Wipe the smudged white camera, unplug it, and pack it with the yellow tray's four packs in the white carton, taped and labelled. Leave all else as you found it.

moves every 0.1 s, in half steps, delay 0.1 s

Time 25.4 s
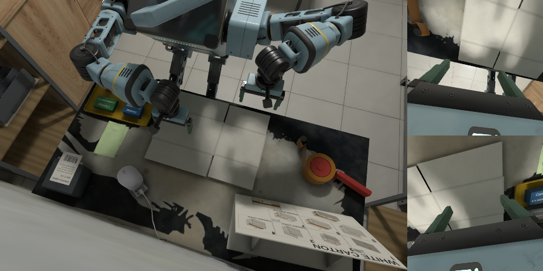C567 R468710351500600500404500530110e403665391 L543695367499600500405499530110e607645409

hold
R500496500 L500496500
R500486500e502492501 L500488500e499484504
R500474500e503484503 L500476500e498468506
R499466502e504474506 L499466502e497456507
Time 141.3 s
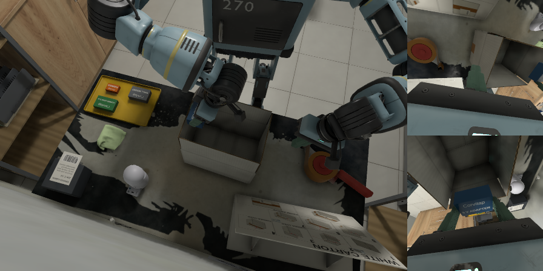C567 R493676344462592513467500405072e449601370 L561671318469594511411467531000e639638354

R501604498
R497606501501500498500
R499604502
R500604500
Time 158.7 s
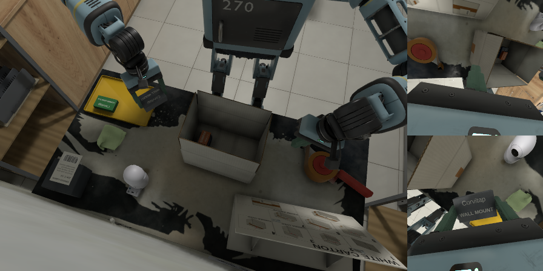C567 R456679360516597480423500437082e396615428 L560671318469594511411467531000e639638354

R589446434498458499500
R604466444498468499500
R613484452500476500500
R619496459500480500500
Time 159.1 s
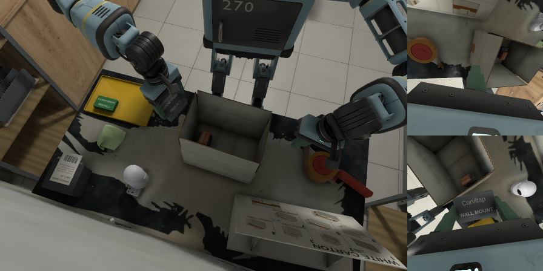C567 R479670348521597485442500419082e407613403 L560671318469594511411467531000e639638354

R621500460498482499500
R621500462498482499500e584496406
R619498461498484499500e591494416
R619498461498484499500e597498422
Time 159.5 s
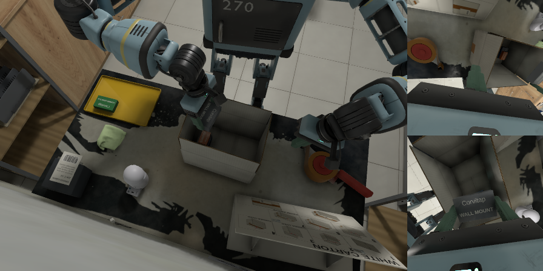C567 R503670340522597488453500412082e420613386 L560671318469594511411467531000e639638354

R621500462500482500500e604502434
R616512462500482500500e606510443
R606524465498484499500e599518457
R569562478499490497500e566538475
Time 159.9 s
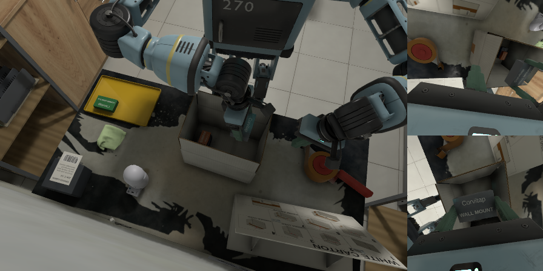C567 R529671332523597491465500406082e444613371 L561671318469594511411467531000e639638354

R530590490e532550491
R505606498e513558501
R496608499e509558504
R496608499e510558506
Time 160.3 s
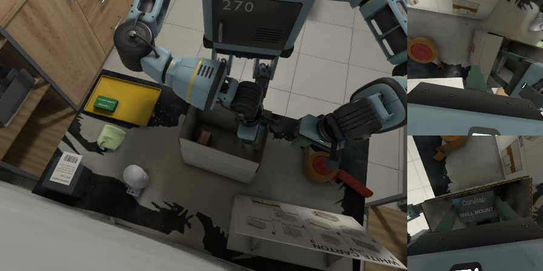C567 R536691330525597492468500405082e454624368 L560671318469594511411467531000e639638354

R499608502e514560508
R499606502e518558509
R498606499e522558511
R498598499e525556512
